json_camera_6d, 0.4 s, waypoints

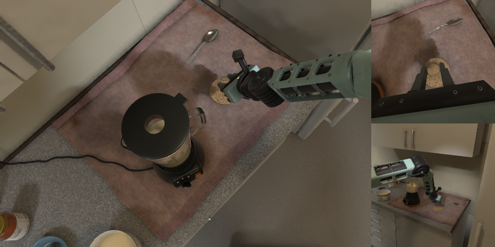R 125 -129 905, -33 -19 92, 74 -66 12, 31. Camera 1779, -14 -34 -93
{"arm": {"position": [0.125, -0.129, 0.905], "rotation": [-0.588, -0.724, -0.361, 0.739, -0.663, 0.124], "gripper": 0.031}}

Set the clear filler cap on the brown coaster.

{"arm": {"position": [0.125, -0.126, 0.927], "rotation": [-0.586, -0.726, -0.361, 0.741, -0.660, 0.124], "gripper": 0.000}}
